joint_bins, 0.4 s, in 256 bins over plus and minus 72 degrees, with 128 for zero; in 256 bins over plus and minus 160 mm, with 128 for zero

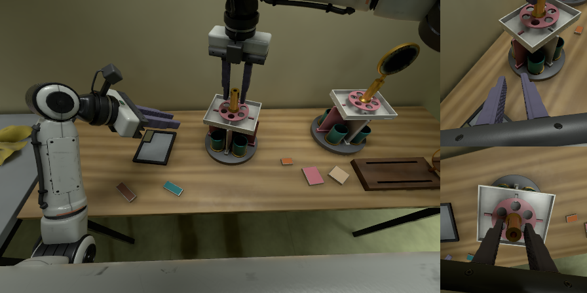R joints 106 9 -108 63 -69 84 70, 557 -56 228, 0 0 -100, -35 -94 0, 38. L joints 21 11 0 117 46 -98 151, 512 128 181, 46 -57 -68, -78 -62 -1, 26. Torso joints 384. Base. Camera 143 -2 563, 58 -2 -81, -3 -100 0

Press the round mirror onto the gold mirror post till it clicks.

135 141 132 139 129 133 117 75 128 128 128 128 128 128 128 53 128 128 128 128
